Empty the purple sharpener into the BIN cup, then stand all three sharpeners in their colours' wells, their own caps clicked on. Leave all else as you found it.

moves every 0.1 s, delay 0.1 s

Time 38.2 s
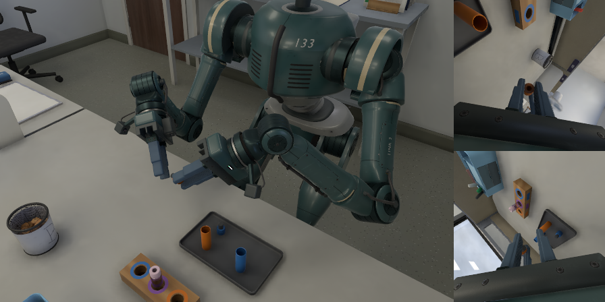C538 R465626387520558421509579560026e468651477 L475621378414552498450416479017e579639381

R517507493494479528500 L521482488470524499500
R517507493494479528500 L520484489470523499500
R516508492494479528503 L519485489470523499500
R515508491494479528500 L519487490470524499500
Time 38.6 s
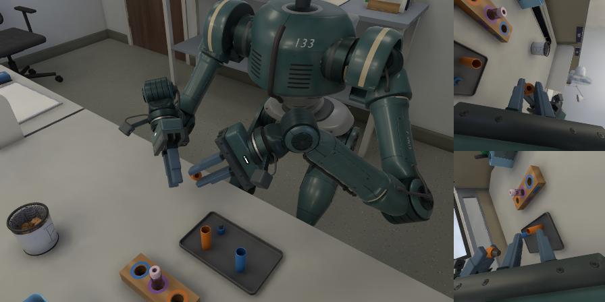C538 R472629383520560423458577549027e462649479 L484613373415553505452419534017e589629372

R515509490494479528503 L517488491470524499500
R515510490495479528500 L516490491470524499500
R514511490495480528504 L515491492470524499500
R513511489494479528500 L514492492470523499500
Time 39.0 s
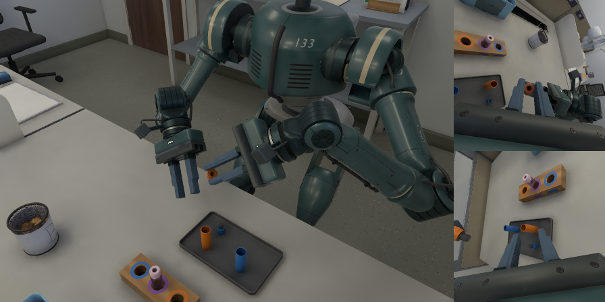C538 R478633379518563424419553524036e457645479 L491608369418557511472445578017e596621367

R513511488494479528504 L514493492470523499500
R513511488494479528500e495491493 L514494492470524499500
R512510490495482525500 L512494493473521499500
R509508492496486519500 L509496495479516499500
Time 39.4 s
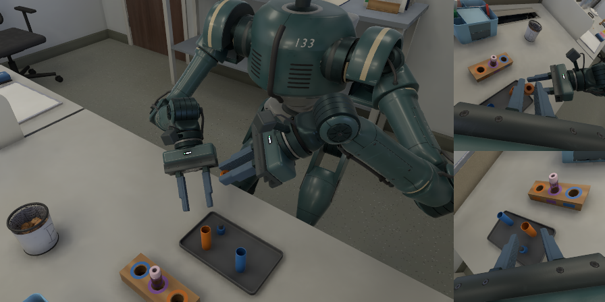C538 R484638374515564425401516493040e453641476 L497605365423562513504484599017e599615365

R505505495498491512500 L505498497487510499500
R503502498499496505500 L502499498494505500500
hold
L500500500500500500500
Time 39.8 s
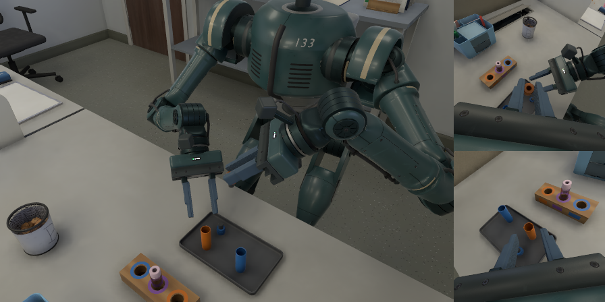C538 R486640372514564425402500482040e452639475 L499604364425565512517501599017e600613364

R500500500500500500500
R500502499 L500500500
R500506496
R502513492
R503520488
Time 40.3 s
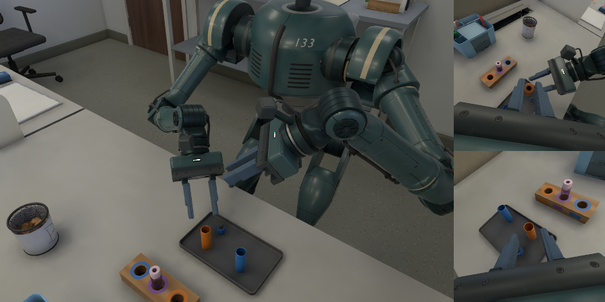C538 R486641372514564425402500482040e452639475 L499604364425565512516500599017e600613364

R502522486500500500495
R502520487
R502515490500500500496
R501509493
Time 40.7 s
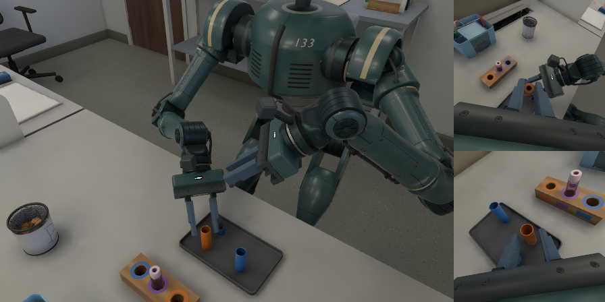C538 R487650366514564425402500482035e455641473 L499604364425565512516500599017e600613364

R501505496
hold
hold
R500500500500500500468
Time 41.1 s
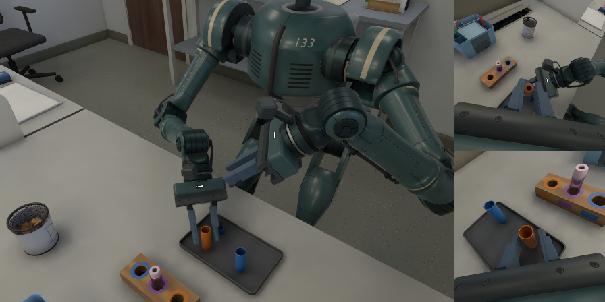C538 R487652364514564425402500482032e456641472 L499604364425565512516500599017e600613364

hold
hold
hold
hold
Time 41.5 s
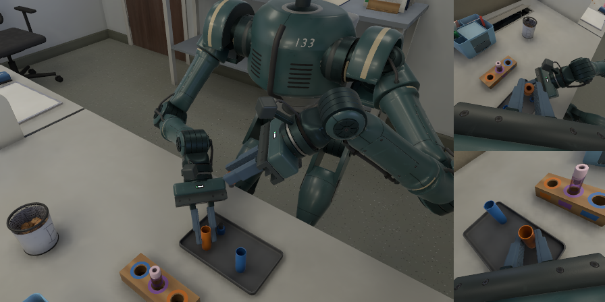C538 R487652364514564425402500482019e456641472 L499604364425565512516500599017e600613364

hold
R500491500 L494506501
R499480501500498500500 L487512502
R492468501500489500500 L479520504
R485462502500479500500 L475525505
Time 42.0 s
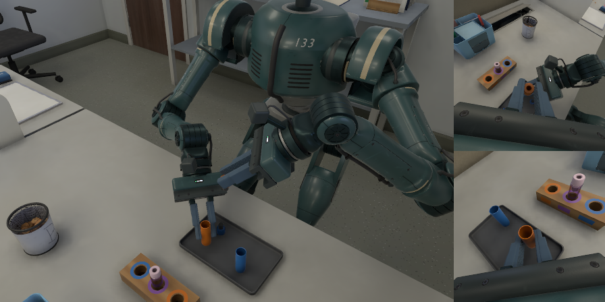C538 R487647365516564425402500479019e455640471 L495607365425565512516500599017e598614364

R482465503500476500500 L477523504
R485474503499479500500 L483517503
R492486502499487500500 L491509501
hold
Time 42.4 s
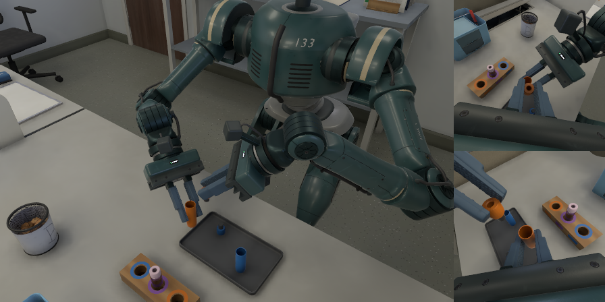C538 R480634366538564433413500451019e446629470 L487616366425565512516500599017e592618366

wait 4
R501500500
hold
hold
hold
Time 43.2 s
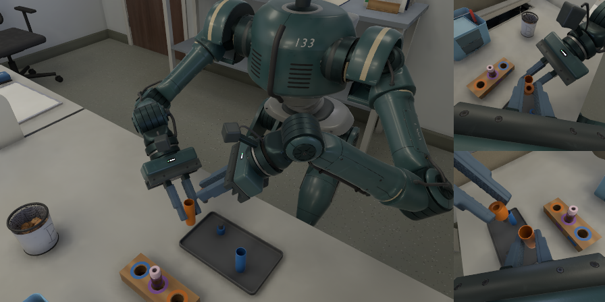C538 R480633366539564433414500449019e445628469 L486616366425565512516500599017e592618366

L493500502
L486500503
L481501503
L482503502
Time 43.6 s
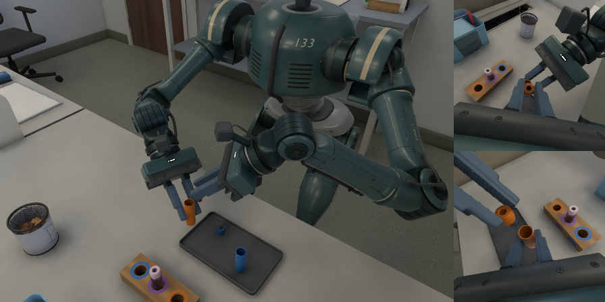C538 R480634366539564433414500449019e445628469 L483617367425565512516500599017e589618366

L489505502
L496507501499500499500
L500507500497500500500
L500507500495500501500
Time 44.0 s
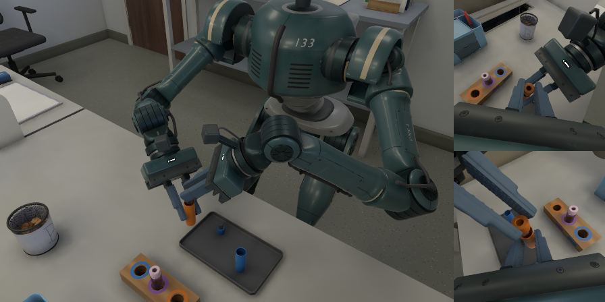C538 R480633366539564433414500449019e445628469 L478619368425565512516501599017e585619366

L500506499493500501500
L500505499493500501500
L500504499
L500504499499501500500
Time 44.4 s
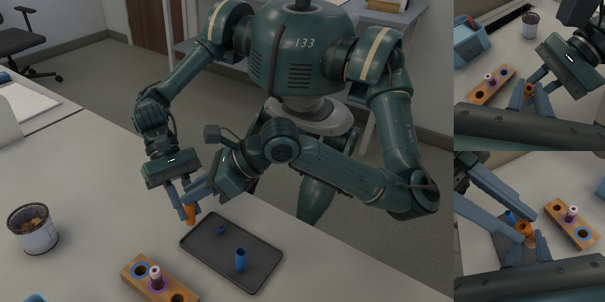C538 R480633366539564433414500449019e445628469 L478621368424565506516511598017e586620367

L499503501500508499500
L498502502499515498500
L499501503499518498500
L500501503499518498500
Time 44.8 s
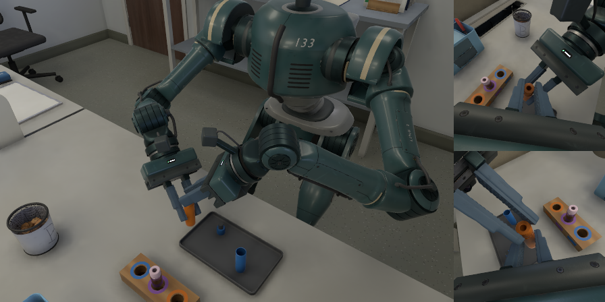C538 R480634366539564434414500449019e445628469 L478622368427566516531511595017e585619366

L501502503500519498500
L501501502500517498500
L502501502500503499500
L502501501500489501500
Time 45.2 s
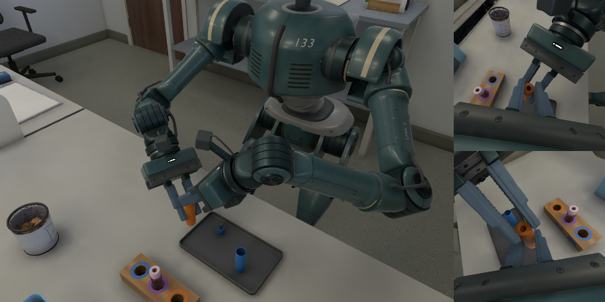C538 R480634366539563433414500449019e445628469 L479622369434568533552510585017e581617366

L501501501501482502500
L500501501503481501500e510509503
L499500501504481501500
L498500501505483501500
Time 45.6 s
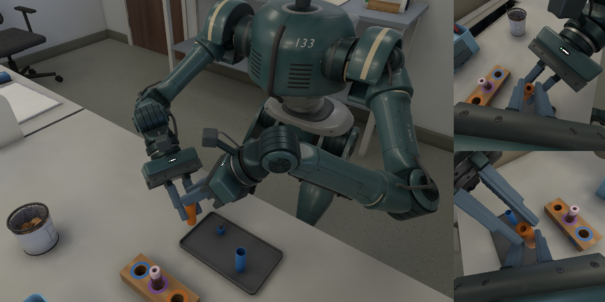C538 R481634366540563434414500449019e445628470 L479622369427566516529509595017e585619366

L499501499507489500500
L500503499508496499500
L500503499
hold
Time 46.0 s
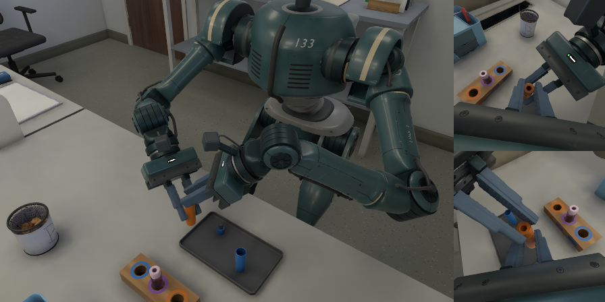C538 R480634366539564434414500449019e445628469 L478622368425565512517501599017e586620367

hold
R500496500 L501505500501500499500
R500492499498500499500 L502508500501500498500
R500489498497500499500 L502511500500500497500
R500486498 L502515501500500496500
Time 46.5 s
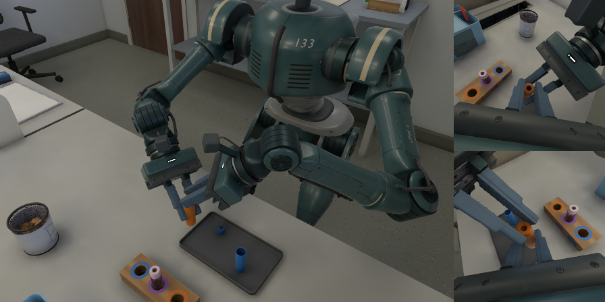C538 R480634366539564434414500449019e445628469 L478622368425564513517500599017e586621367

R500486499497500499500 L502516501
R500486499 L502517502501500495500
L501518502
hold
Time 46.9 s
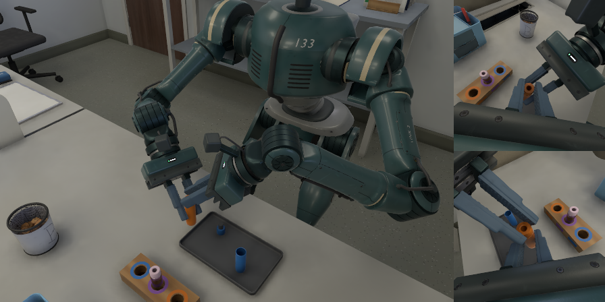C538 R480633365539564434414500449019e445628469 L479622368425564513517501599017e586620367

hold
R500489499 L502514501501500496500
R500492499498500499500 L502509501501500497500
R499497500500500500500 L501505501500500499500
R498502501501500500500 L499503501500500500500
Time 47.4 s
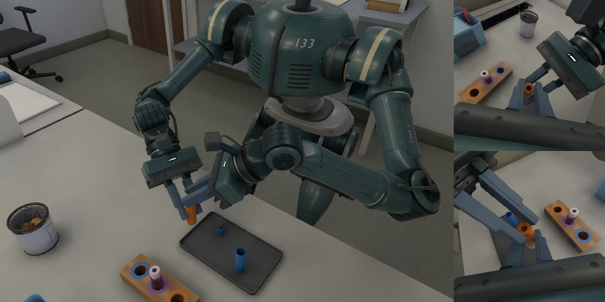C538 R481632365539563433414499449019e445628469 L479621367425564513517501599017e586620366

R498505501 L499502501
R498507502502501500500 L499501501
hold
L500499501
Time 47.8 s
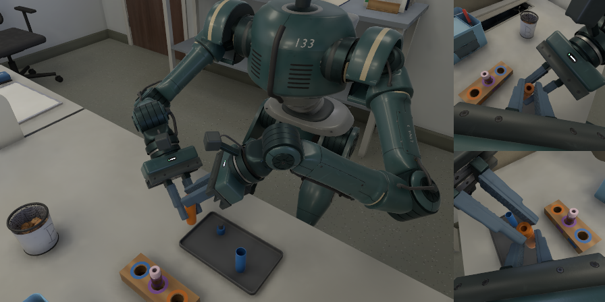C538 R481632365539564433414499449019e445628469 L479621367425564512517501599017e586620367

L500498500500500501500
hold
hold
R500505500501500500517
hold
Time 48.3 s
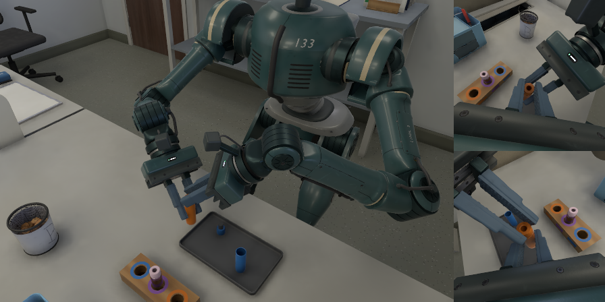C538 R480632365539564434414499449019e445628469 L479621368424564513517501598017e586620367

hold
hold
hold
hold
R499499502 L502500498
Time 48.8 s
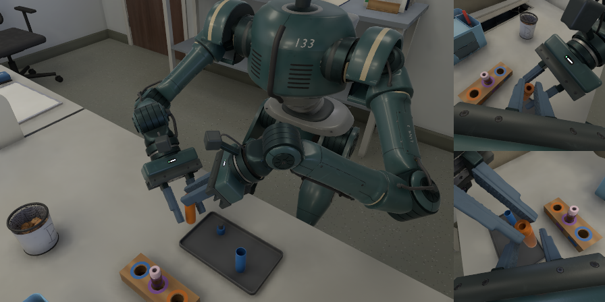C538 R480634365539564434414500449036e445628469 L479621367424564513517501598017e586620367

R497496505 L504499495
R495492508 L505497492
R493490510 L506495490
R498493510500501500500 L504497484500498500500
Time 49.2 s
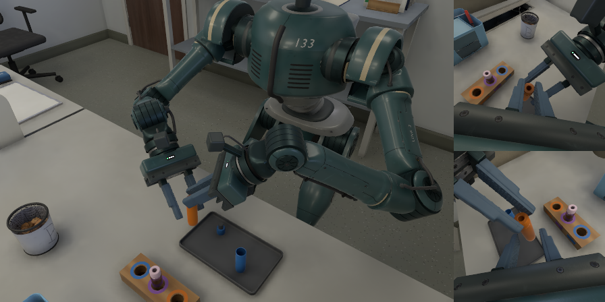C538 R479632367539564434414500449036e444627470 L480620366424564513517501598017e587620366

R507500510500502500500 L498502477500494500500
R517509513501504500500 L492506466501490500500
R523514517501507500500e507516510 L488509455501487500500
R525520518501508501497e510520512 L488513450500485500500
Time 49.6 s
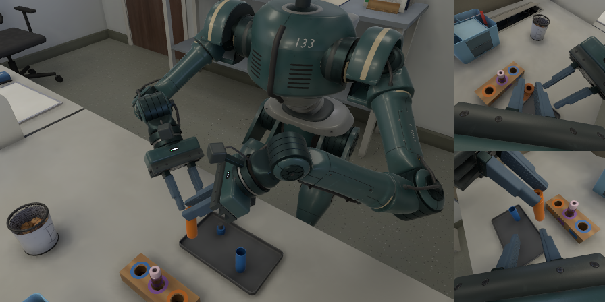C538 R482632372537565433412500452036e443629473 L479621356423564507510500600017e587619366

R523525517501508501500 L489518454500486499500
R518526515501507500500 L491519462500488500500
R512522511501506500500 L493515473500491500500
R507515507 L496510484500495500500
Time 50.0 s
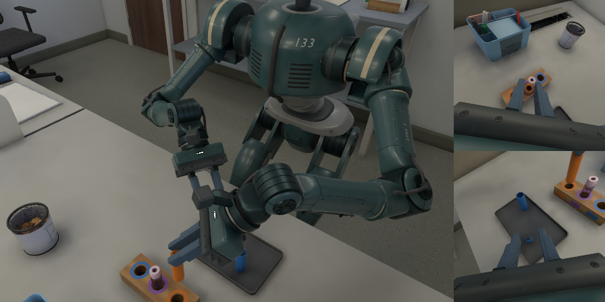C538 R492641379528566430407500462033e448637479 L474628337424564493490500600017e581618366

L498504493500498500500
hold
R500500500
hold
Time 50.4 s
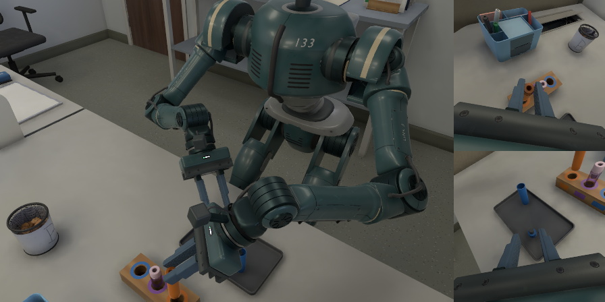C538 R494645381526566430406500465033e449640480 L473630333424565489486500599017e580618366

L500501500
L501503500
L501504500
L501505500500500499500
L500505500
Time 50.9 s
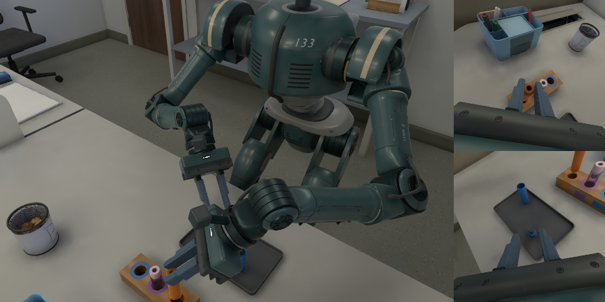C538 R494645381526566430406500465033e449639480 L473632333424565489486499599017e580619367

L500506500
L501506500
L501506500
L500506500
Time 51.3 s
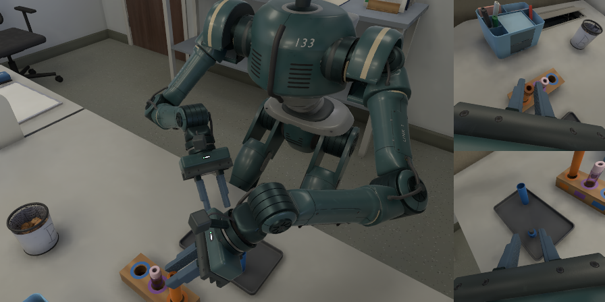C538 R494645381526566430406500465033e449639480 L474634333425565489486500599017e580619367

L500506500
L500506500
L500506500
L500506500
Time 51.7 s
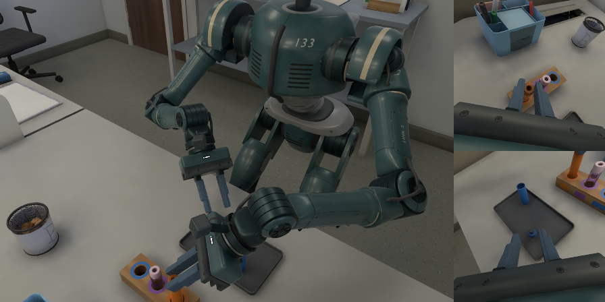C538 R494645381526566430406500465033e449639480 L474637333425565489486500599017e581621367

L500505500
L500505500
L500506500
L500506500
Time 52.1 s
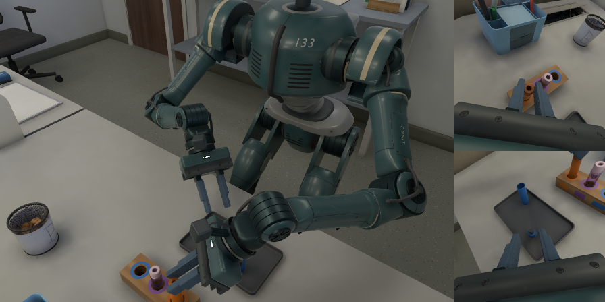C538 R494645381526566430406500465033e449639480 L474639333425565489486500599017e581621368

L500506500
L500506500
L500505500
L500503500
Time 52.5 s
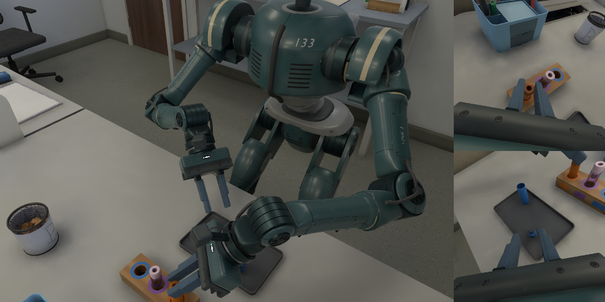C538 R494645381526566430406500465033e449639480 L474641333425565489486500599017e581622368

hold
hold
L500500500500500500500
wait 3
L500500500500500500515
hold
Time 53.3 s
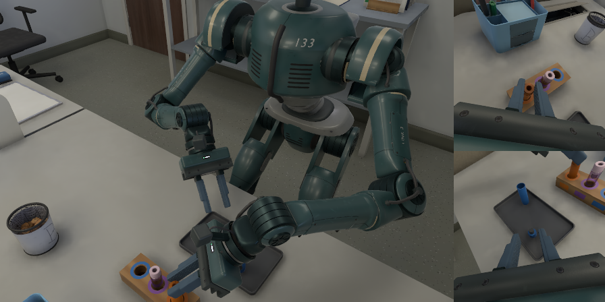C538 R494645381526566430406500465033e449639480 L474641333425565489485500599018e581623368

hold
hold
R500501499
R501505494500501500500 L502499500
R503509490500501499495 L504497500501500499500
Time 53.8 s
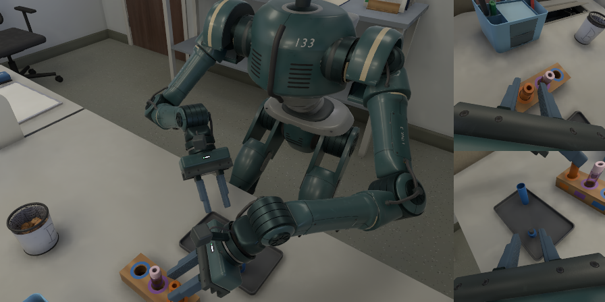C538 R494645381526566430406500465033e449639480 L474641333425565489486500599032e581623368

R504512487499501499500 L506492501
R504513486499501500490 L511483502500500500506
R503510490 L521472503
R502506494500500500477 L527465504500500500504
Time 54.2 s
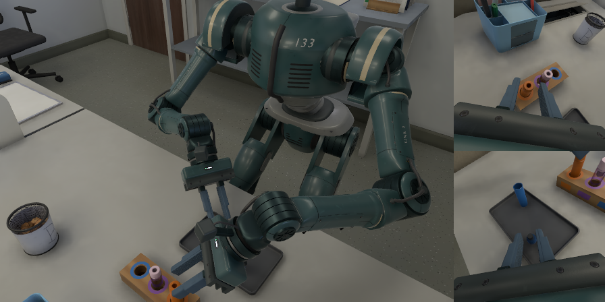C538 R495650376526566429406500466023e452641478 L476637333425566489485499599038e584621367

L523470505
L515480503
L507491501
L502497500
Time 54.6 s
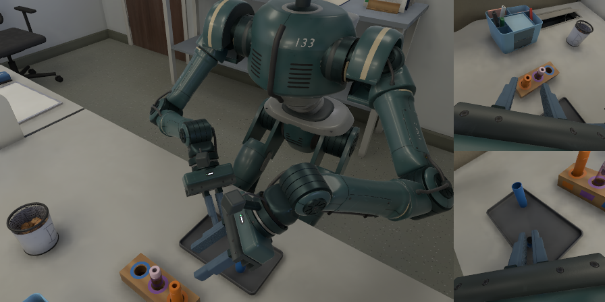C538 R495652374526566429406500466010e453641477 L486625334425565489485499599042e592617365

hold
hold
R499495500500501498500 L500500504504496500500
R497488501501503495500 L501499509510492501500
R493480503503508490500 L501497516518487502500
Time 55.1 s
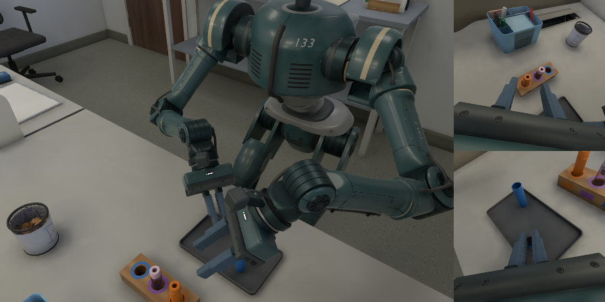C538 R495651374526565429406501467010e453641477 L486625335425566489483497599042e592617365

R489477504505514484500 L502496521525482502500
R485480505506519477500 L502496525529478503500
R481485506507523472500 L502496527531477503500
R479489506508525469500 L502496528532477503500
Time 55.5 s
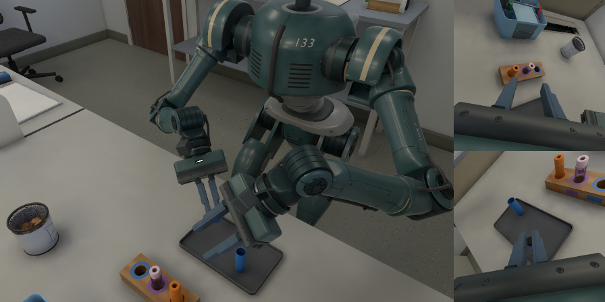C538 R491642376527563428404525485010e453642478 L487623343426567492460466585042e592619366

R478490506508526468500 L501496529532477503500
R478492506508527468500 L500495530532476503500
R478492506509527468500 L499495532532476503500
R478492507509527468500 L497495534532477503500
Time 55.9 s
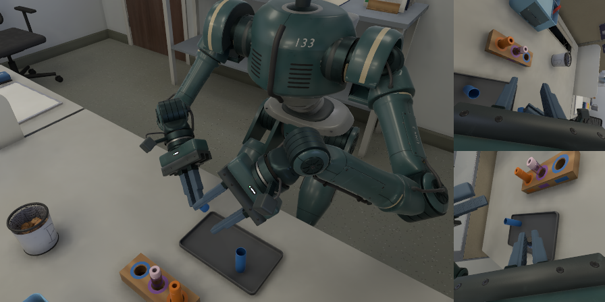C538 R482638379528559424428565524010e458647482 L488621356425566498439433543042e592623368

R478492507508527467500 L496496536533477503500
R477492506508527467500 L495496536533477503500
R477492506509526468500 L494497535532477503504e484519513
R478493507509526469500 L491500530531477503500
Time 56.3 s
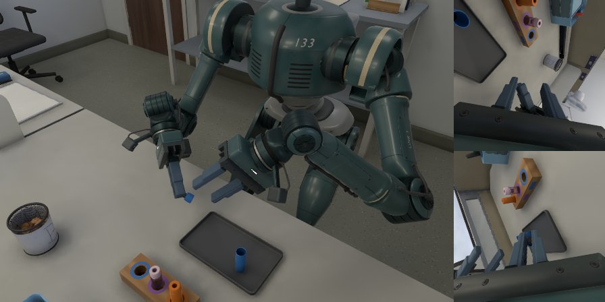C538 R472634382524555420481583552010e464651483 L487619371423564502437424486042e588629372

R479493506508524471500e517505492 L489504523529479502504
R484495504506518478500 L489507512522484502500
R490498503504512486500 L491507504514490501500
R496499502502506493500 L495505500507495501500
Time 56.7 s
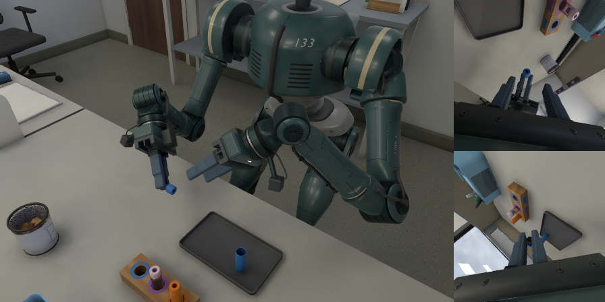C538 R464631384520555419533575558010e470653480 L483620381420560504450438440050e582637378

L498501500
hold
hold
L495504501499500499497
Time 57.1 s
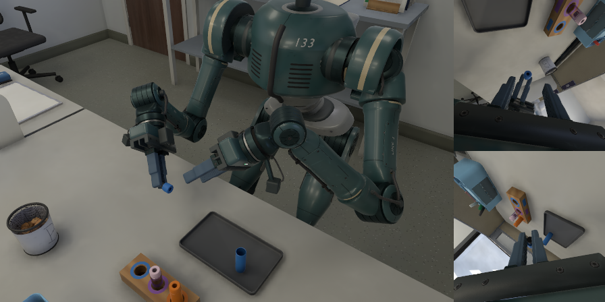C538 R463631385519555419541571557010e471653479 L482621381420560504453441434050e581638380

L489508501499501499489
L480514502499501498500
L475518502499500498493
L476518502
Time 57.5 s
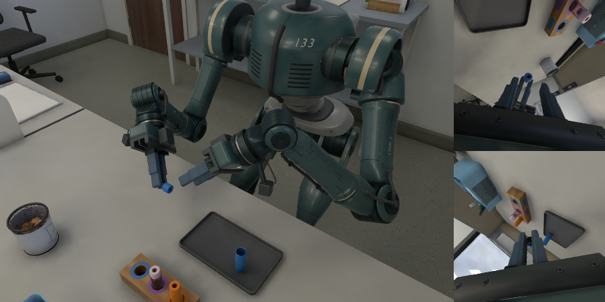C538 R463631385519555419540571557010e471653479 L477624381421561504452441435039e578639380

L481515501
L487511501
L492507500
L496503500
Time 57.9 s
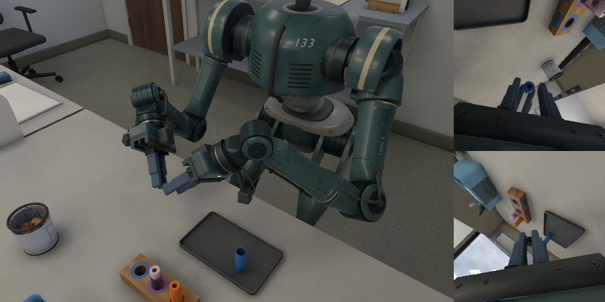C538 R463631385519555419540571557010e471653479 L469631382421562503451441435032e573640383

L499501500500501500497
hold
L500500500500500500468
hold
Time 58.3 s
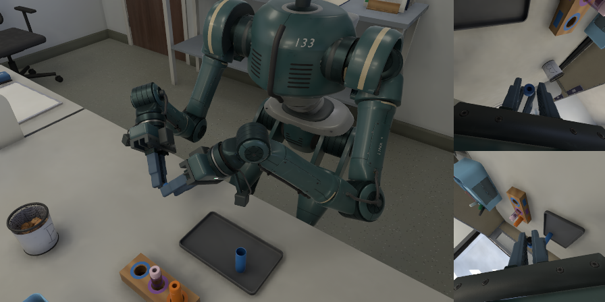C538 R463631385519555419540571557010e471653479 L468632382421562504451441436029e572640383

hold
hold
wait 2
R500500499500500500516
hold
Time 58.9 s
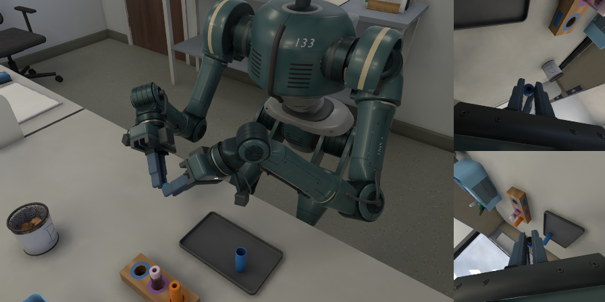C538 R463631385519555419540571557010e471653479 L468632382421562503451441436018e572640383

hold
R500500500
R499499502 L501499500
R499496506 L504497500
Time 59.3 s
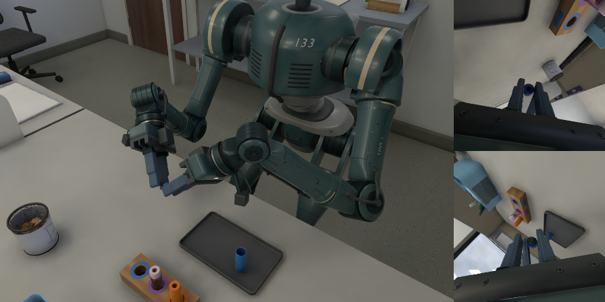C538 R463631385519555419540571557026e471653479 L468632382421562504451441436018e572640383

R498494509 L506495499
R497493511 L507494499
R500494508499498503500 L508493498497503500500
R506498500497493509500 L512492496491508500500
